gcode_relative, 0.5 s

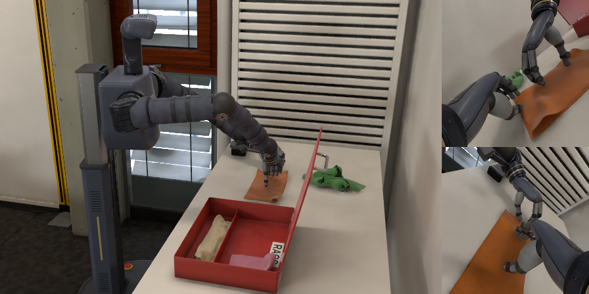R 572 37 832, 2 8 -100, 22 97 9, 69, tips 15 5 124, 21 89 126, 4 89 126, -13 90 122, -27 91 108. L 608 149 832, 48 -35 -81, -69 42 -59, 18, tips 15 -30 124, 21 -63 125, 4 -63 125, -12 -64 121, -28 -66 109. Base. Camera 482 -1881 1747, -5 92 -38, 100 6 0

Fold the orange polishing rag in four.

T1 G91 G1 X0.2 Y0.0 Z-5.3 A0.0 B0.0 C0.0 S69.5
T2 G91 G1 X-0.2 Y-0.6 Z-2.8 A0.0 B0.0 C0.0 S17.5
